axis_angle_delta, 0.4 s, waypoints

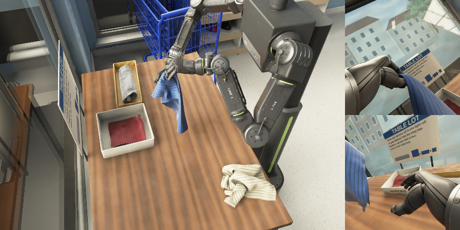R 482 -135 950, -1 88 -47, 100 5 7, 56, tips 13 5 104, 18 74 105, 3 73 105, -11 74 102, -23 73 92. L 500 90 1211, 62 -28 -73, -74 10 -67, 0, tips 12 -32 106, 14 -43 105, 3 -40 106, -11 -39 102, -24 -40 92. Base. Camera 633 936 1906, -11 -67 -74, -98 20 -3

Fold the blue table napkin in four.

right position: 0.0 0.0 0.0; rotation: -0.77 -0.16 0.61 0.2; gripper: 5.6; thumb: 0.0 0.0 0.0; index: 0.0 0.1 0.0; middle: 0.0 0.0 0.0; little: -0.1 0.2 -0.1
left position: 0.4 0.6 0.0; rotation: 0.99 0.12 -0.05 10.7; gripper: 0.0; thumb: 0.3 -2.4 -1.0; index: 0.2 1.3 -0.6; middle: 0.1 0.6 -0.3; ring: 0.0 0.0 0.0; little: 0.0 -0.1 0.0
base: 0.0 0.0 0.0
